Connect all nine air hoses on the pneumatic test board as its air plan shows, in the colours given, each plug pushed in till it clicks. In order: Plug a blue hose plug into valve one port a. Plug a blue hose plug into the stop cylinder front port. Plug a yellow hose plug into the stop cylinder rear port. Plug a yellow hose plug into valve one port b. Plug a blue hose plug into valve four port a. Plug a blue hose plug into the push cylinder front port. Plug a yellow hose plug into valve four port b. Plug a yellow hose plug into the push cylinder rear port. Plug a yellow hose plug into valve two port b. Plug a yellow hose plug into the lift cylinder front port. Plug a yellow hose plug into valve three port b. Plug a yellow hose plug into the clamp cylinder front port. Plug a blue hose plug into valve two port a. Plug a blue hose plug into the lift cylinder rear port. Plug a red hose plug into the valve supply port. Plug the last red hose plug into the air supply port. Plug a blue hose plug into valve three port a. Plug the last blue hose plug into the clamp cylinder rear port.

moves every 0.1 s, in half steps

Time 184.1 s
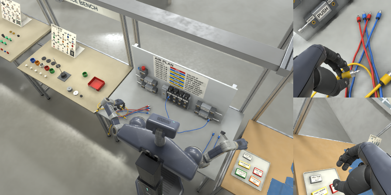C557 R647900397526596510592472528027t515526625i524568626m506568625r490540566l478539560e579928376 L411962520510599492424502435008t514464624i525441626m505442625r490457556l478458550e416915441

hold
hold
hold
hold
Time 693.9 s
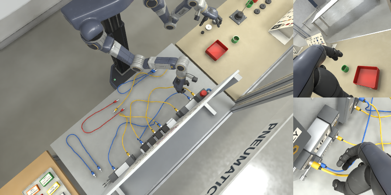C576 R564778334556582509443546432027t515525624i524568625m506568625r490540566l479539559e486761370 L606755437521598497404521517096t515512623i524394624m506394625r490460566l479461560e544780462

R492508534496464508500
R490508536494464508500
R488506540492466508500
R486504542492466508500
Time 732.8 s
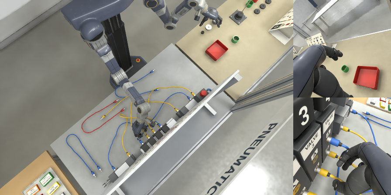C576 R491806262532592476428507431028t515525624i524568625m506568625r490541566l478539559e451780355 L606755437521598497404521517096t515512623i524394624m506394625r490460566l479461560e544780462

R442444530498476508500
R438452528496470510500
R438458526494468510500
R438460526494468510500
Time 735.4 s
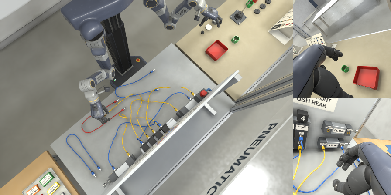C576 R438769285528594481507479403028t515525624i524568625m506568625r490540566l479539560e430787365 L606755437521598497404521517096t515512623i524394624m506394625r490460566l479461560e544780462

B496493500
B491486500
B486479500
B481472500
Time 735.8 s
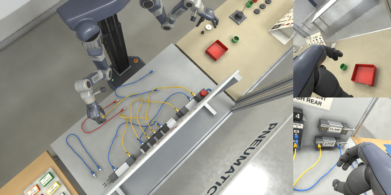C576 R430768284527594481507479403028t515525624i524568625m506568625r490540566l479539560e423787364 L598756436520598497404521517096t515512623i524394624m506394625r490460566l479461560e538780461

B477466500
B473460500
B470455500
B467451500
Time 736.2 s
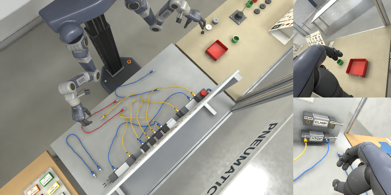C576 R411768281527594481507479403028t515525624i524568625m506568625r490540566l479539560e403787361 L579756433521598497404521517096t515512623i524394624m506394625r490460566l479461560e517780458

B465448500
B463445500
B462443500
B461443500
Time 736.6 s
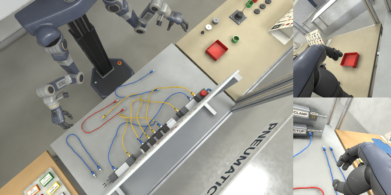C576 R383768277528594481507479403028t515525624i524568625m506568625r490540566l479539560e375787357 L551755429521598497404521517096t515512623i524394624m506394625r490460566l479461560e489780454

B461443501
B462443501
B464445500
B466449500
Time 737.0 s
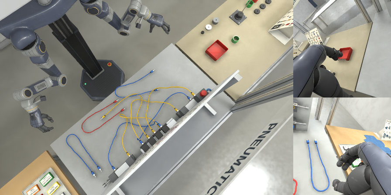C576 R353768273528594481507479403028t515525624i524568625m506568625r490540566l479539560e345787352 L521755425521598497404521517096t515512623i524394624m506394625r490460566l479461560e459780450

B468453500
B471457500
B474462500
B478468500
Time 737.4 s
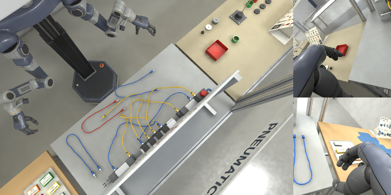C576 R328769269528594481507479403028t515525624i524568625m506568625r490540566l479539560e322787349 L495755421521598497404521517096t515512623i524394624m506394625r490460566l479461560e436780446

B483474500
B488481500
B492488500
hold
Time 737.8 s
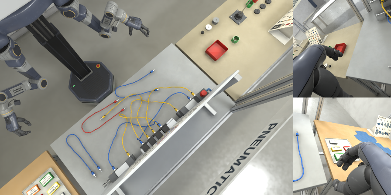C576 R319769267528594481507479403028t515525624i524568625m506568625r490540566l479539560e312787347 L487755419521598497404521517096t515512623i524394624m506394625r490460566l479461560e426780445

hold
hold
hold
hold
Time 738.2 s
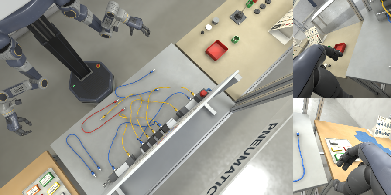C576 R320768268527594481507479403028t515525624i524568625m506568625r490540566l479539560e312787347 L488756420520598497404521517096t515512623i524394624m506394625r490460566l479461560e425780445

hold
L478514464500506502500t500492501i500511501m500508500
L462534428498512504500t500489501i500514501m500512500
L454540414498514504500t500488501i500513500m500512500
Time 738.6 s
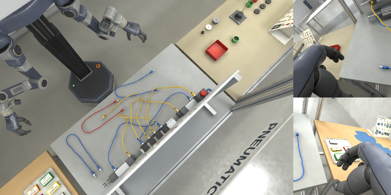C576 R320768268528594481507479403028t515525624i524568625m506568625r490540566l479539560e311787347 L482760410518598495404519522083t515503624i524406625m506403625r490460566l479461560e422782443

R500500500 L454538414498514504500t500488500i500511500m500512500
L454538416498516504500t500488500i500512500m500512500
L454538416498516504500t500488500i500513500m500512500
L454538416498514504500t500488500i500512500m500512500
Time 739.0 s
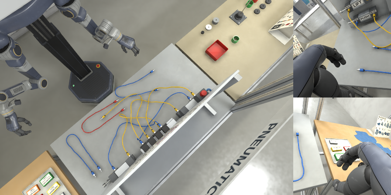C576 R320768268528594481507479403028t515525624i524568625m506568625r490540566l479539560e311787347 L472769390515599492407517533055t515489625i524421625m506417625r490460566l479461560e414786439

L454538416498514504500t500489500i500512500m500512500
L456540416498514504500t500490500i500507500m500512500
L456540416498514504500t500491500i500505500m500505500
L454538416498514506500t500497500i500503500m500505500e496500492
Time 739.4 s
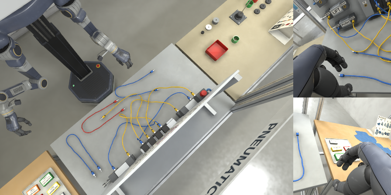C576 R320769268528594481507479403028t515525624i524568625m506568625r490540566l479539560e311787347 L462778371511599490411514542033t515477625i524430625m506429625r490460566l479461560e409787436

L454538418498514506500t500497500m500503500e502498492
L456538418498516504500t500497499i500502499m500503499l500500499e504498486
L456538416498516504500t501487497i499506499m500506498r500499498l500500498e506498482
L456538416498514504500t500496500i500502500m500502500r499500500l500500499e512494478
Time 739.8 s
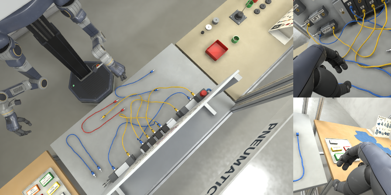C576 R320769268528594481507479403028t515525624i524568625m506568625r490540566l479539560e311787347 L453785355506599489415511551025t515473624i524433625m506433624r490460566l479461559e410787433

L456538416498514504500t500492498i499504499m500504499r500500498l500500498
L456538416498514506500t499506501i500497500m500497501r500500501l500500501
L454538416498514506500i500497501
L456538416498514504500
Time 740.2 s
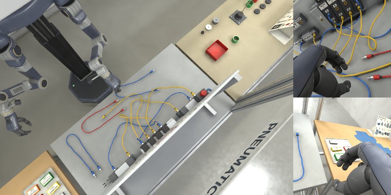C576 R320769268528594481507479403028t515525624i524568625m506568625r490540566l479539560e311787347 L442795333501599488421508561025t515473624i523433625m506433625r490460566l478461559e414785426

L456538418498514504500
L456536418498514506500
L456536416498514504500
L456536416498514504500
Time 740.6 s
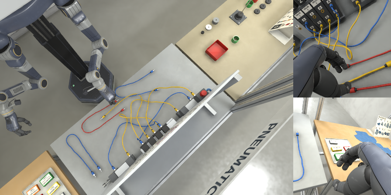C576 R320769268528594481507479403028t515525624i524568625m506568625r490540566l479539560e311787347 L432804315496599488428505569027t515474624i523432626m506432625r490460566l478461560e416781416

L458536418498514504500
L460534422500514504500
L466530434500512504500
L480516462e504480470
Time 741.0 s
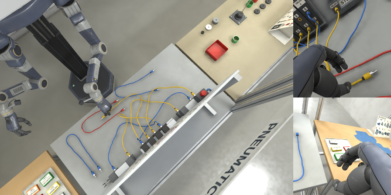C576 R319769267528594481507479403028t515525624i524568625m506568625r490540566l479539560e311787347 L423812299492599490434502575027t515474624i523432626m506432625r490460566l478461560e416774403

hold
hold
hold
hold
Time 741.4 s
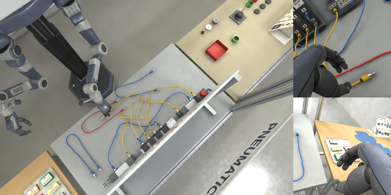C576 R320768268528594481507479403028t515525624i524568625m506568625r490540566l479539560e311788347 L423811298492599489434503575027t515474624i523432626m506432625r490460566l478461560e417774402

hold
L502498502
L504498502
hold
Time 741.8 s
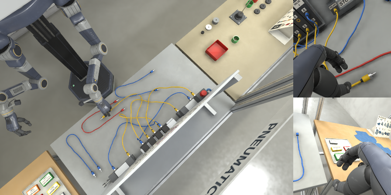C576 R319769267528594481507479403028t515525624i524568625m506568625r490540566l479539560e311788347 L423811298492599489434503575027t515474624i523432626m506432625r490460566l478461560e417773402

hold
hold
L486522490
L474546478498502500500
L470554474
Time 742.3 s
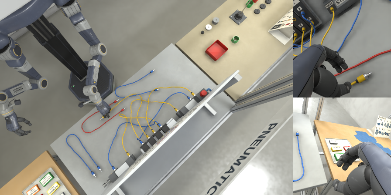C576 R319769268528594481507479403028t515525624i524568625m506568625r490540566l479539560e311788347 L421817295492599489435503576027t515474624i523432626m506432625r490460566l478461560e415773400

L474552478500502500500
L484546488
L494538498
L498528502
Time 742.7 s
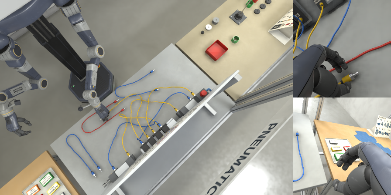C576 R319769267528594481507479403028t515525624i524568625m506568625r490540566l479539560e311788347 L417826292492599489436503576027t515474624i523432626m506432625r490460566l478461560e412772397

L500520502
L500510502
hold
hold
hold
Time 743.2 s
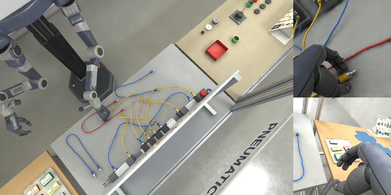C576 R319769267528594481507479403028t515525624i524568625m506568625r490540566l479539560e311788347 L417830292492599489436503576027t515474624i523432626m506432625r490460566l478461560e411772397

Lt500497501i500505500m500503501
Lt500496501i500506500m500504501
Li500506499m500505500
Lt500494500i500507500m500506500
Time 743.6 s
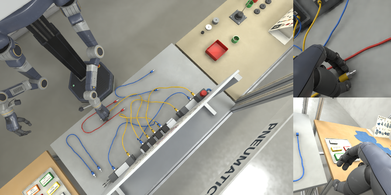C576 R319769268528594481507479403028t515525624i524568625m506568625r490540566l479539560e311788347 L417830292492599489436503576019t515471625i523438625m506436625r490460566l478461560e411772397

Lt500494500i500506500m500506500
Lt500493499i500505500m500505500
Lt500499500i500502500m500505500
L502500504i500501499m500503500
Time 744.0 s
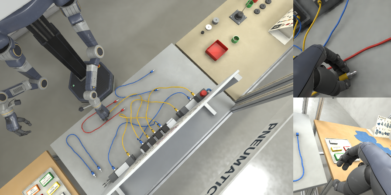C576 R319769267528594481507479403028t515525624i524568625m506568625r490540566l479539560e311788347 L417830292492599489436503576012t514469625i524442626m506441626r490460566l478461560e411772397

L504486506t501488497i499507498m500504498r500500499l501500499
L506468510t502477492i498511496m499507496r500500497l501500497
L510444512t503470488i497514495m499511494
L512434514r500500497
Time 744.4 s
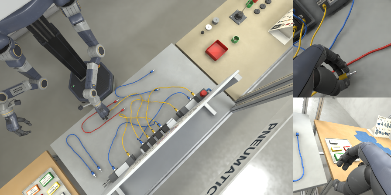C576 R319769267528594481507479403028t515525624i524568625m506568625r490540566l479539560e311788347 L418821293492599489435503576009t514466624i524443626m506442625r490460563l479461557e413773398

L508454510t504473489i497515494m500512494r500500497l500500498
Ll501500498
Lr500500497l501499498
Lr500500497l500499498
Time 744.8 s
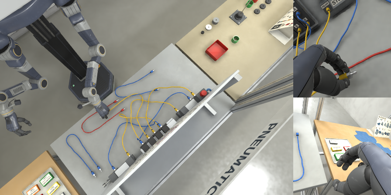C576 R319769267528594481507479403028t515525624i524568625m506568625r490540566l479539560e311788347 L419818294492599489435503576009t514466625i524443626m507442625r490460560l479460555e414773399

hold
L498494506r500499497l500500498
L486478518
L472462532m498513494l500499498
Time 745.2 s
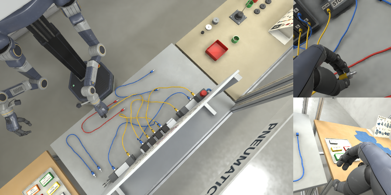C576 R320769267528594481507479403028t515525624i524568625m506568625r490540566l479539560e311788347 L417815296492599489435503576009t514466625i524443626m507442625r491459557l479460552e414774400

L466454538e504512520
L468456538t505473489r499499499
L482472524
L494490510
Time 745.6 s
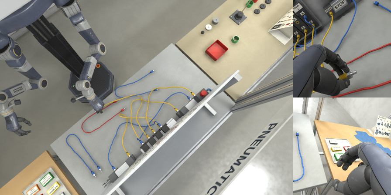C576 R319768268528594481507479403028t515525624i524568625m506568625r490540566l479539560e311788347 L412807302492599489435503576009t514466625i524443626m507442625r490458556l478459551e414776404

Lr500498499
hold
hold
B505497500
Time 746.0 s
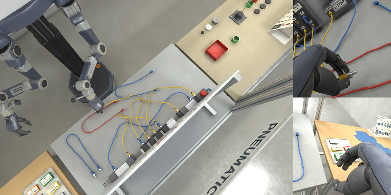C576 R320769267528594481507479403028t515525624i524568625m506568625r490540566l479539560e311788347 L412808302492599489435503576009t514466625i524443626m507442625r490457556l478459551e414776404

B513491500
L500500498 B522484500
B530478500
B537472500
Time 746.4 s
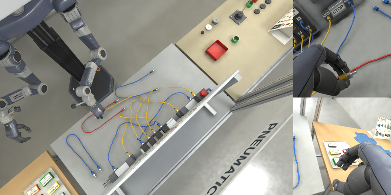C576 R321768255528594481507478403028t515525624i524568625m506568625r490540566l479539560e313788337 L413807289492599489436503576009t514466625i524443626m507442625r490457556l478459551e415776393

B543467500
B548464499
B551463499
B553462500
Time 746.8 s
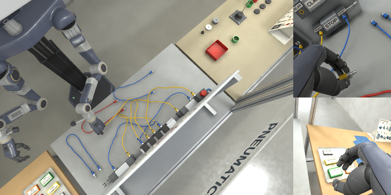C576 R323769228528594481507479403028t515525624i524568625m506568625r490540566l479539560e315788311 L416808262492599489436503576009t515466625i524443626m507442625r490457556l478459551e418776367

B553461500
B552462500
B548464500
B543468500
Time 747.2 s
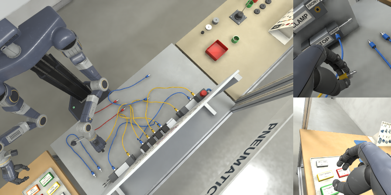C576 R326769200528594482507479402028t515525624i524568625m506568625r490540566l479539560e318788283 L419808234492599489436503576009t515466625i524443626m507442625r490457556l478459551e421776340

B537472499
B531478499
B523484500
B514490500
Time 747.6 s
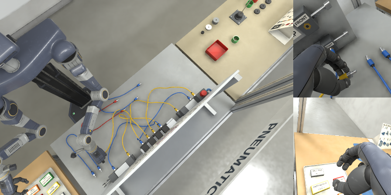C576 R328769185528594482507479402028t515525624i524568625m506568625r490540566l479539560e320788266 L420808219492599489436503577009t515467625i524443626m507442625r490457556l478459551e422776323

hold
hold
B500500500
hold
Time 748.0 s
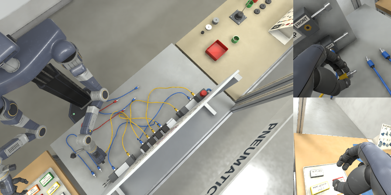C576 R327768186528594481507478403028t515525624i524568625m506568625r490540566l479539560e320788265 L420807220492599489436503577009t516467625i524443626m506443625r490457556l478459551e422776321

L504498496500496502500
L506492496502482506500
L506482500504472510500
L508478502504468512500
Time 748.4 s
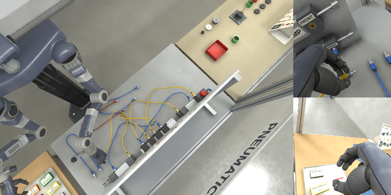C576 R328769184528594481507479402028t515525624i524568625m506568625r490540566l479539560e320788264 L421805218488599489425498566009t516467625i524443626m506443625r490457556l478459551e422775318

L508480504502468512500
L508480502502468512500
L510480500502468512500
L510482500500468512500
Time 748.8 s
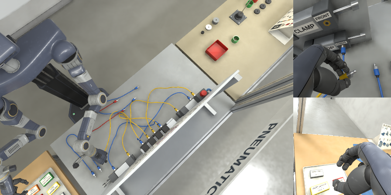C576 R328769184528594481507479403028t515525624i524568625m506568625r490540566l479539560e320788264 L423801218481597487412489546009t516467625i524443626m506443625r490457556l478459551e420771313

L508482502500470512500
L508480504500470512500
L508480504498468510500
L508482504498468510500
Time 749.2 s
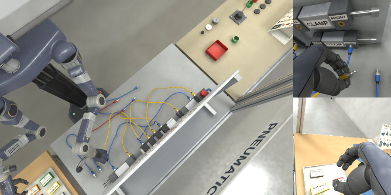C576 R328769185528594481507479403028t515525624i524568625m506568625r490540566l479539560e320788264 L424797218477595481405482524009t516467625i524443626m506442625r490457556l478459551e419769309

L508482502498468512500
L506482502496468512500
L508482502496468510500
L508482504496468510500
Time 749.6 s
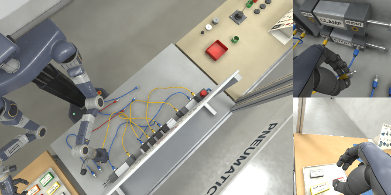C576 R328769184528594481507479403028t515525624i524568625m506568625r490540566l479539560e320788264 L426793217475593472404474501009t515467625i524443626m507442625r490457556l478459551e418767306

L506482504494470510500t502473489
L506480502494468510500
L506480502494468510500
L506482504494468510500e502488490
